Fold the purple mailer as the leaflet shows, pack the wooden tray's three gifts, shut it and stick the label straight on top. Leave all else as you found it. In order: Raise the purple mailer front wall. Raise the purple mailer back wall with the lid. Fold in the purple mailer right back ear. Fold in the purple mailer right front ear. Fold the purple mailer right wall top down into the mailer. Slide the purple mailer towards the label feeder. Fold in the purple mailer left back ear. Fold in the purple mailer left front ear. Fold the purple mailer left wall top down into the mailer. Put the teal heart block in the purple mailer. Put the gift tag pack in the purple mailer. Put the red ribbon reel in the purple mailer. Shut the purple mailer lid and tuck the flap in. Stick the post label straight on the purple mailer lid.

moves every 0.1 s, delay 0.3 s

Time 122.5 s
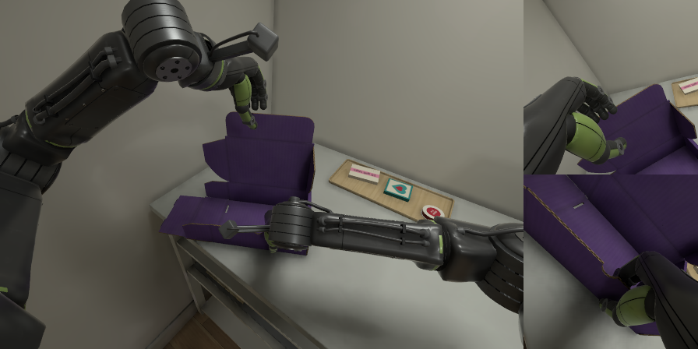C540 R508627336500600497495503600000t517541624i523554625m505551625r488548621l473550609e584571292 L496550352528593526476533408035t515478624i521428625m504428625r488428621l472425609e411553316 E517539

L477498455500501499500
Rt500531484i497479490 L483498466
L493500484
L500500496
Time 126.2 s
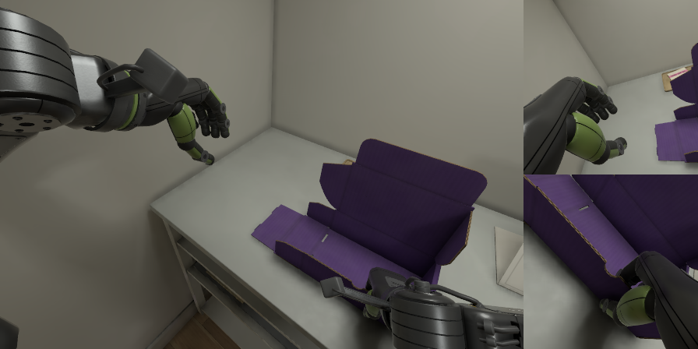C540 R553626302499600497537504593000t516541624i521554625m505551624r488547621l473550609e620573265 L484550329530592526474533409035t515478624i521428625m504428625r488428621l472425609e397552307 E517539

R499499500 B500500497
R498500501500499500500i500479489 B500500496
R498500501 B499500496
R498499501500499500500 B499500495
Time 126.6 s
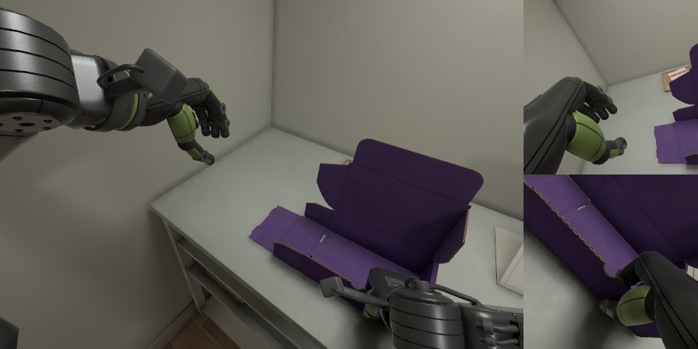C540 R553626302499600497537504593000t515541624i518554625m505551625r488547621l473550609e620573265 L484550329530592526474533409035t515478624i521428625m504428625r488428621l472425609e398552307 E517539

R497498501t496530484i498481491m500493497 B499500494
R496499502500498500500 B500501493
R496500503500498500500 B500501492
R496499504500498500500i500479490e498497504 B499500491
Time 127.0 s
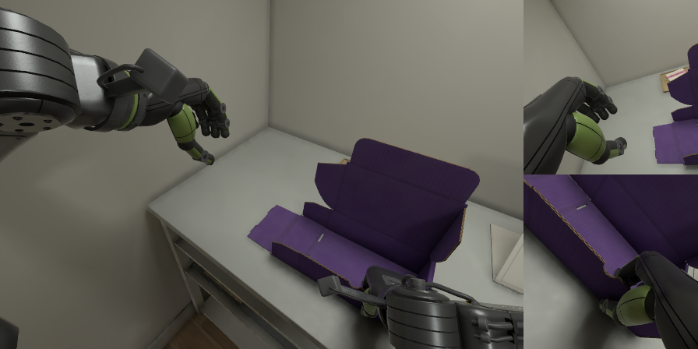C540 R552626303499600497536504593000t516541624i522554625m505551624r488547621l473550609e619573266 L484550329530592526474533409035t515478624i521428625m504428625r488428621l472425609e398552307 E517539

R496499504500498501500e499496503 B499500490
R496499503500498501500 B499500489
R495499503500498500500 B499501489
R494499504501497500500i498480490 B499501488
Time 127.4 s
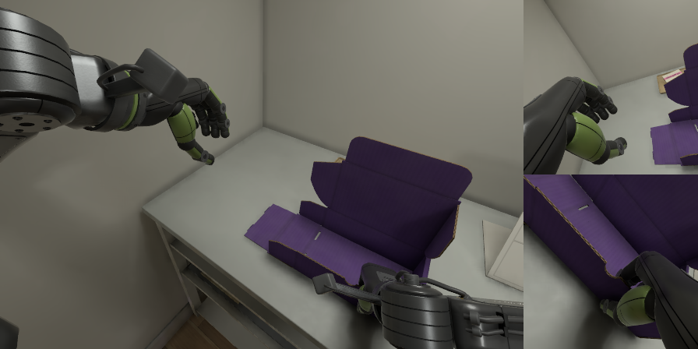C540 R550626304499600496533504594000t515541624i520554625m505551625r488547621l473550609e618572267 L484550329530592525474533409035t515478624i521428625m504428625r488428621l472425609e398552307 E517539

R493499505501497500500 B499500487
R493499505500497500500 B499500486
R493499504500497501500i497481491 B498501486
R493499505500497501500 B498501484
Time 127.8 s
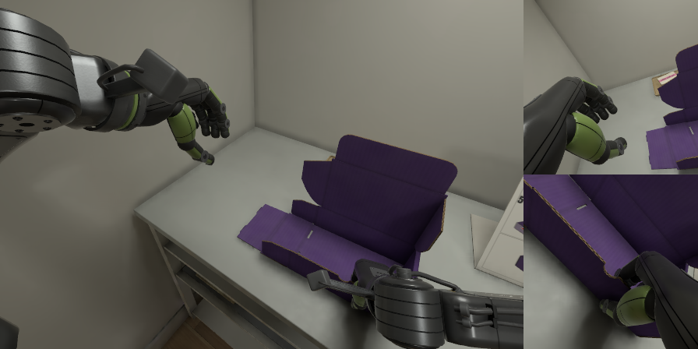C540 R547626307499600497529503596000t516541624i522554625m505551625r488547622l473550609e616572270 L484550329530592526474533409035t515478624i521428625m504428625r488428621l472425609e398552307 E517539

R491499505500497500500 B499500483
R491499505500496500500i496483492r501496498 B499500483
R491499506500496500500 B498501483
R491499506500496500500 B498501482
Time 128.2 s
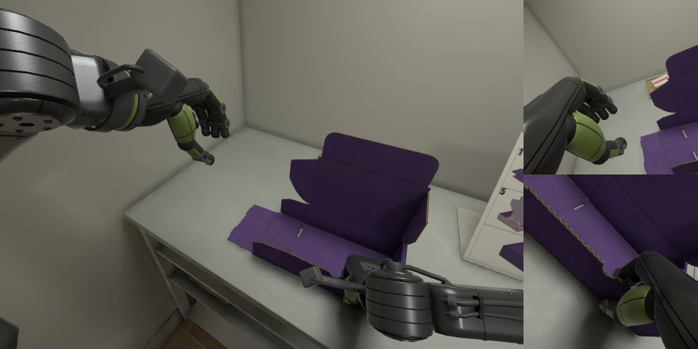C540 R544626309499600497526504597000t516540624i524554625m505551625r488547622l473550609e614572272 L484550329530592526474533409035t515478624i521428625m504428625r488428621l472425609e398552307 E517539

R490499506501496501500 B498501481
R490499506501496501500 B498501480
R489499505500496500500e493497508 B498501480
R489499505500496500500r501495497 B499500480
